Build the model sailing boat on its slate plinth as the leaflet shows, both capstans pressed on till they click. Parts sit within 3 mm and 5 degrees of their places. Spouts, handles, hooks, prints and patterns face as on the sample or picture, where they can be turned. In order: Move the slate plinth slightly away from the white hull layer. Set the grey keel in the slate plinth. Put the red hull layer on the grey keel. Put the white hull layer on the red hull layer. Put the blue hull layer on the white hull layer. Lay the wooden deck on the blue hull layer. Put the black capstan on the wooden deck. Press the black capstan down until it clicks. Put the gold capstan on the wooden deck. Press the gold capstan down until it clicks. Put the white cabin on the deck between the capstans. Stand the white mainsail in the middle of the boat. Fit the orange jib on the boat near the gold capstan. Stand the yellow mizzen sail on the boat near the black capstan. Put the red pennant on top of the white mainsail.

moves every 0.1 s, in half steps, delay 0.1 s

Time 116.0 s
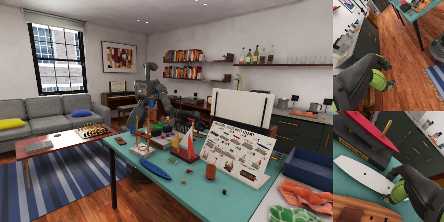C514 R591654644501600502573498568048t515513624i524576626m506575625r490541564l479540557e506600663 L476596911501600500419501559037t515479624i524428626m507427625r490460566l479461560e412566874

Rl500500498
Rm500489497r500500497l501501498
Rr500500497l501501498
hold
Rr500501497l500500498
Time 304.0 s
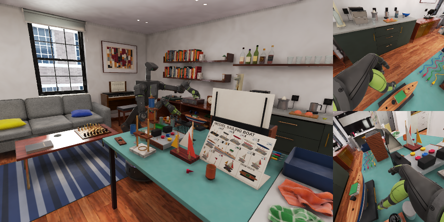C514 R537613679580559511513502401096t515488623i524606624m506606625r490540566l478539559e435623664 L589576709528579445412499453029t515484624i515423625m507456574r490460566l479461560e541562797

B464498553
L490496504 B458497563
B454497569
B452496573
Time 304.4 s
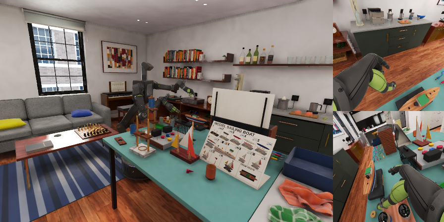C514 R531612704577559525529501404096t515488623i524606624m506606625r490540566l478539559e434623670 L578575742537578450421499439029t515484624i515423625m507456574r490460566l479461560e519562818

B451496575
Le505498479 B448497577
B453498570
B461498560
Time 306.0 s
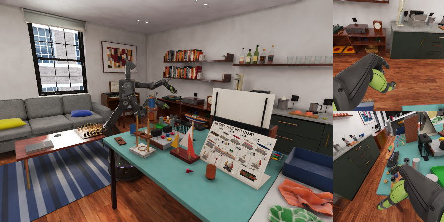C514 R499612744563558551563501422096t515488623i524606624m506606625r490540566l478539559e424623682 L529575797553578468449499414029t515484624i515423625m507456574r490460566l479461560e441562850

B469478503
B466476503
B463474504
B460471504
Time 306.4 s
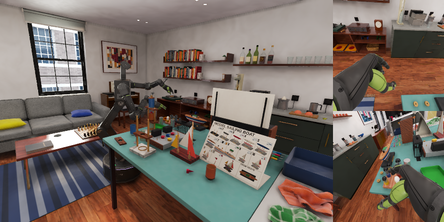C514 R487612734562559552564501423096t515488623i524606624m506606625r490540566l478539559e413623671 L516576787553578468450499414029t515484624i515423625m507456574r490460566l479461560e428562839

B456469505
B454467505
B452466505
B449463505
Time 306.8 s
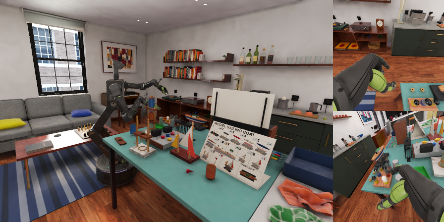C514 R471612719561559553565501424096t515488623i524606624m506606625r490540566l478539559e398623656 L499575772554578469451499413029t515484624i515423625m507456574r490460566l479461560e410562824

B447462505
B445461505
B444460506
B443459506
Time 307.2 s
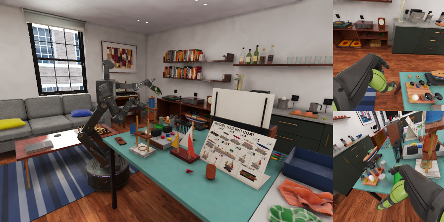C514 R451612700560559554566501425096t515488623i524606624m506606625r490540566l478539559e379623637 L478575754554578470452499412029t515484624i515423625m507456574r490460566l479461560e389562805

B441458506
B440457506
B439457506
B439456506
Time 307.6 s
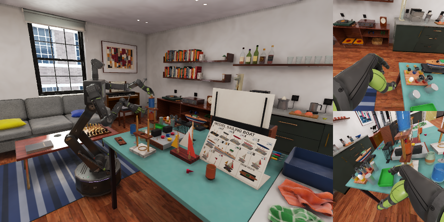C514 R429612680559559555567501426096t515488623i524606624m506606625r490540566l478539559e359623615 L455575734555578471454499411029t515484624i515423625m507456574r490460566l479461560e366562784

B439456507
B439457507
B440458506
B440457506
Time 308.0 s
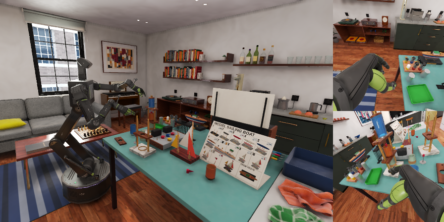C514 R407612658558559556569501427096t515488623i524606624m506606625r490540566l478539559e338623592 L432575713555578472456499410029t515484624i515423625m507456574r490460566l479461560e341562761

B441458506
B442459506
B443459506
B446461506
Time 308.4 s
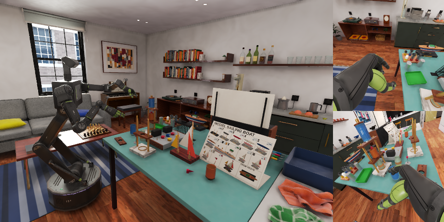C514 R386612637557559557570501429096t515488623i524606624m506606625r490540566l478539559e318623569 L410575692556578473458499409029t515484624i515423625m507456574r490460566l479461560e318562738

B447463505
B449464505
B451465505
B453466505
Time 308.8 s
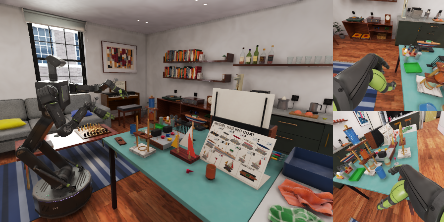C514 R368612617556559558571501430096t515488623i524606624m506606625r490540566l478539559e301623549 L391575673556578474459499409029t515484624i515423625m507456574r490460566l479461560e298562717

B456468504
B459471504
B461474503
B464476502
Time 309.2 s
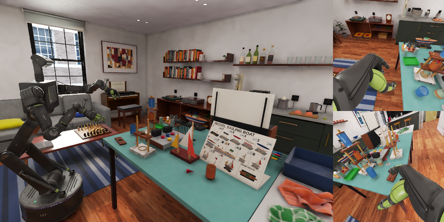C514 R353612600555558559572501431096t515488623i524606624m506606625r490540566l478539559e287623531 L375575656557578475460499408029t515484624i515423625m507456574r490460566l479461560e282562699

B468479501
B471482501
B474485501
B478487501
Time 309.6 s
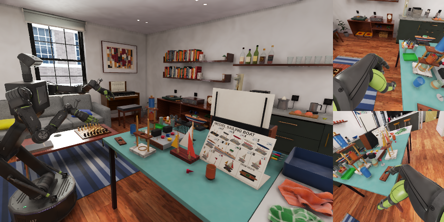C514 R343612589555558560573501432096t515488623i524606624m506606625r490540566l478539559e278623520 L364575645557578475461499408029t515484624i515423625m507456574r490460566l479461560e269562687

L499504506 B482488501
B487490502
B491493502
B495496501
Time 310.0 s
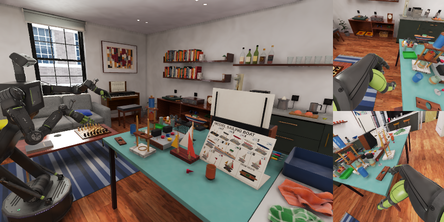C514 R337612583555558560573501432096t515488623i524606624m506606625r490540566l478539559e272623514 L358575639557578476462499408029t515484624i515423625m507456574r490460566l479461560e262562680

hold
hold
hold
hold
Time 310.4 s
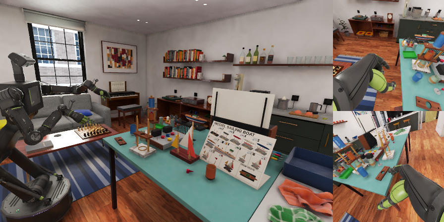C514 R336612583555559560573501432096t515488623i524606624m506606625r490540566l478539559e271623513 L358576639557578475462499408029t515484624i515423625m507456574r490460566l479461560e261562679

hold
R496498503 L494500501
hold
hold
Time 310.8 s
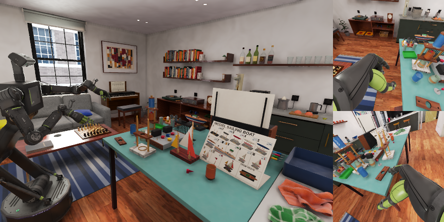C514 R336611583555558560573501432096t515488623i524606624m506606625r490540566l478539559e272623513 L358575639557578476462499408029t515484624i515423625m507456574r490460566l479461560e261562679

hold
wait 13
B501498500
B504494501
B507489502
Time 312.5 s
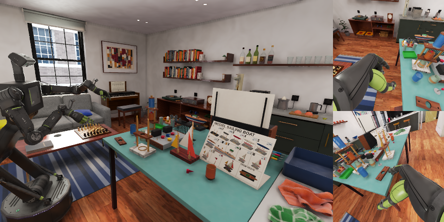C514 R336611583555558560573501432096t515488623i524606624m506606625r490540566l478539559e272622513 L358575639557578476462499408029t515484624i515423625m507456574r490460566l479461560e261562679

R502504502500500500500 B510484504
B513479505
B516475506
B519471507
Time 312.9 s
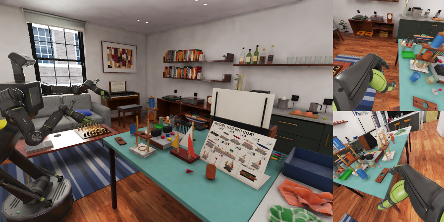C514 R342611579554558560574501433096t515488623i524606624m506606625r490540566l478539559e278622509 L363575635557578476462499407029t515484624i515423625m507456574r490460566l479461560e266562674

B521467507
B523464508
R498504502 B525461508
B527458509
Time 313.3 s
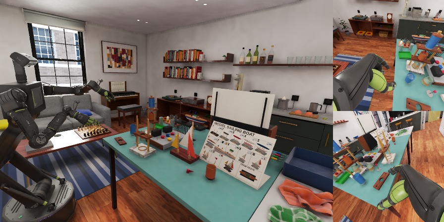C514 R354611571553558561575501434096t515488623i524606624m506606625r490540566l478539559e292622499 L374575627558578477464499407029t515484624i515423625m507456574r490460566l479461560e276562665

B529454510
B532451511
B533449511
B534446512
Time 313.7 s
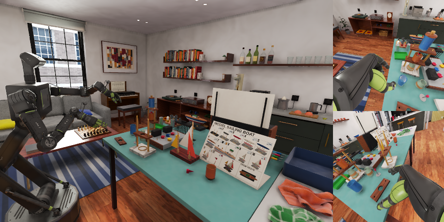C514 R373612562551559563577501436096t515488623i524606624m506606625r490540566l478539559e311623484 L391577620558578478467498405029t515484624i515423625m507456574r490460566l479461560e293562651

B535443512
B536443512
B538442512
B539440512
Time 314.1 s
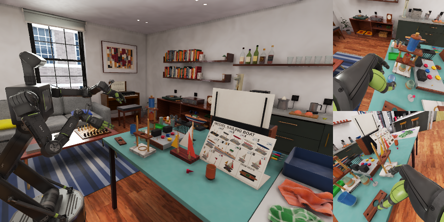C514 R391611549549558565580500440096t515488623i524606624m506606625r490540566l478539559e336622467 L407574606560578481471499404029t515484624i515423625m507456574r490460566l479461560e313561633

B540438513
B540438513
B540437513
B540438513
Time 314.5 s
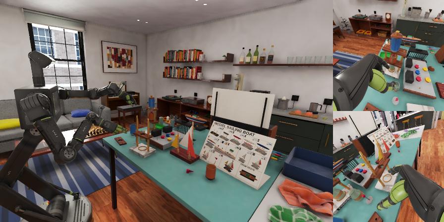C514 R420612534546558567582501442096t515488623i524606624m506606625r490540566l478539559e365622452 L434576592560578483474499403029t515484624i515423625m507456574r490460566l479461560e337561616

B540438514
B540438514
B539439513
B539440512
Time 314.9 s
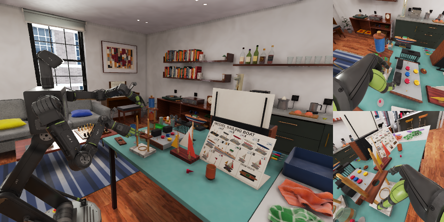C514 R445612523543559568584501446096t515488623i524606624m506606625r490540566l478539559e394622437 L457576581560578486478499402029t515484624i515423625m507456574r490460566l479461560e359561600

B537442512
B536444512
B535446512
B534448511
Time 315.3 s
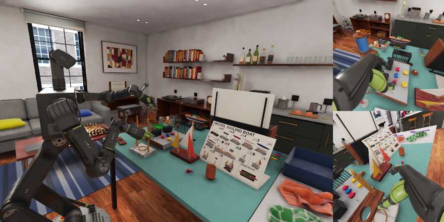C514 R471612512541558570586501449096t515488623i524606624m506606625r490540566l478539559e422622425 L480576571561578488482499402029t515484624i515423625m507456574r490460566l479461560e381561586

B531451510
B529454510
L494496501 B527457510
B525461508
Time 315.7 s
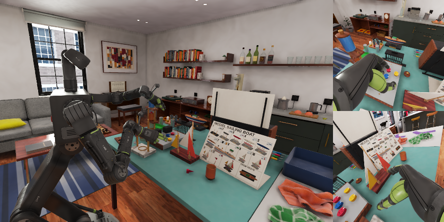C514 R492612504539558571588501452096t515488623i524606624m506606625r490540566l478539559e447622415 L499576563561578490485499401029t515484624i515423625m507456574r490460566l479461560e400561575

B523463507
B521467507
B519471507
B516475505
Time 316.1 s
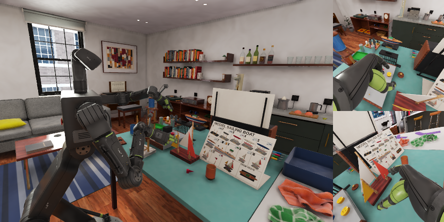C514 R508612498537559572589501454096t515488623i524606624m506606625r490540566l478539559e465622408 L514576557561578492488499401029t515484624i515423625m507456574r490460566l479461560e415561567

B513480504
B510484503
B507488503
B505492502
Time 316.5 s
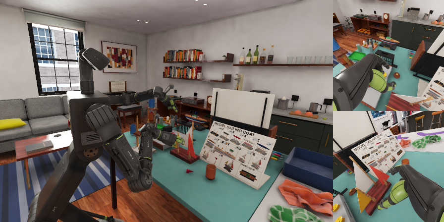C514 R518612495536558573589501455096t515488623i524606624m506606625r490540566l478539559e476622405 L523576554562578492489499401029t515484624i515423625m507456574r490460566l479461560e423561563

hold
hold
hold
hold
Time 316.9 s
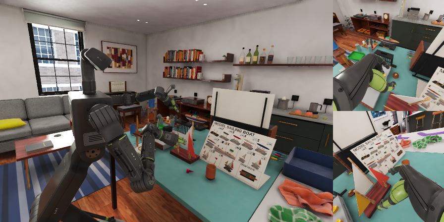C514 R520612494536558573590501456096t515488623i524606624m506606625r490540566l478539559e478622404 L524576554562578493489499401029t515484624i515423625m507456574r490460566l479461560e425561562

hold
hold
hold
hold
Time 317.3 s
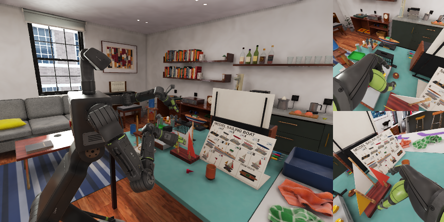C514 R519612495536559573590501456096t515488623i524606624m506606625r490540566l478539559e478622404 L524576554562578492489499401029t515484624i515423625m507456574r490460566l479461560e425561562

hold
hold
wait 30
R502486502500498500500t500512501i500490501m500492500
R509472507500496500500t500517501i500483501m500487500
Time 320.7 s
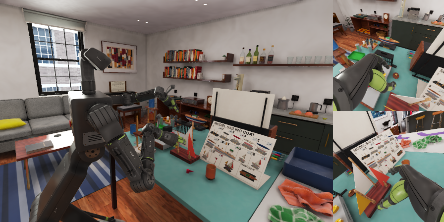C514 R519612495535559573590501456096t515488623i524605624m506606625r490540566l478539559e478622404 L524576554562578492489499401029t515484624i515423625m507456574r490460566l479461560e425561562

R520448513498492500500t500516501i500485501m500487500
R529426520496488499500t500513500i500487500m500487500e548468535
R536410523496486499500t500514500i500487500m500488500e559456541
R540402526496484499500t500514500i500488500m500488500e560448545
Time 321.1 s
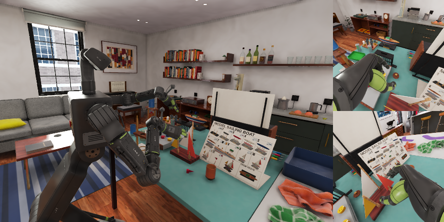C514 R524599498531560574593499462066t515508624i524586625m506590625r490540566l478539559e484618409 L524576554562578493489499401029t515484624i515423625m507456574r490460566l479461560e425561562

R540402526496484501500t500512500i500488500m500488500e556444546
R539400526498484500500t500510500i500488500m500488500e551438545
R539400526498482498500t500509500i500488500m500488500e549434541
R540402526496482499500t500509500i500490500m500488500e546430537
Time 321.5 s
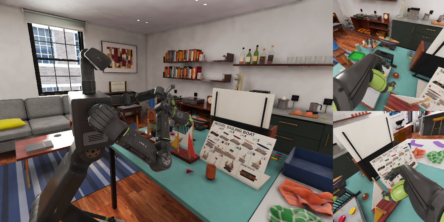C514 R533579504521562576597499474036t515522624i524570625m506574625r490540566l478539559e497606419 L524576554562578492489499401029t515484624i515423625m507456574r490460566l479461560e425561562

R545412527494476499500t500504500i500495500m500493500
R547426527494468499500t500503500i500497500m500495500
R542452524493464497500m500499500
R535476519493464497500t501508498i499495499m500496499r500500499l501500499
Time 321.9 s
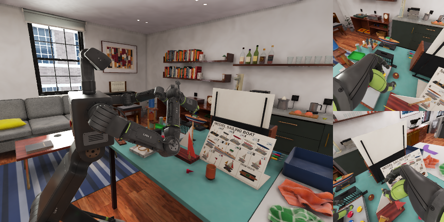C514 R543561511506566575600497495021t515528624i524563625m506565625r490540566l478539559e506591426 L524576554562578492489499401029t515484624i515423625m507456574r490460566l479461560e425561562

R531492517494464499500t500503499i500498499m500498499r499500500l501500500
R529502518494464499500t501509498i500496499m500495499r500500498l500500499
R529512518491464497500t500499500i500501500m500500501r500500501l500500501
R527524516491464497500t500504499i500499500m500498500r500500499l500500499
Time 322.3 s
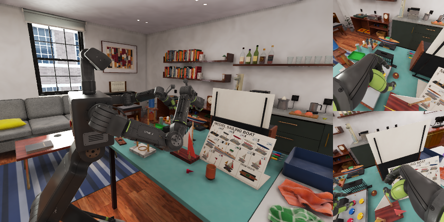C514 R549561515486570570597496523011t516535623i523559624m506561624r490540565l479539559e509584426 L524576554562578493489499401029t515484624i515423625m507456574r490460566l479461560e425561562

R523552515493466497500t499495502i500504501m500502501r500500501l500500501
R518576513493468497500r500500501
R514596510494472499500
R509602507494476499500
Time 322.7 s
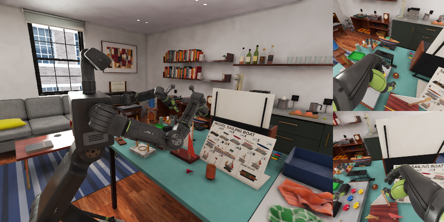C514 R554574518471574560588497547017t515531624i523563625m506563625r490540566l478539559e509583426 L524576554562578493489499401029t515484624i515423625m507456574r490460566l479461560e425561562

R505606505496480499500
R505604505496480499500
R505604505496480499500
R505604505495480497500
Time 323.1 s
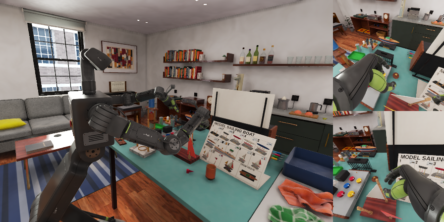C514 R555598519462577552580499561018t515530625i523563625m506563625r490540566l478539559e507589426 L524576554562578493489499401029t515484624i515423625m507456574r490460566l479461560e425561562

R501596508495484497500
R496584511496486499500
R490556512
R487530510
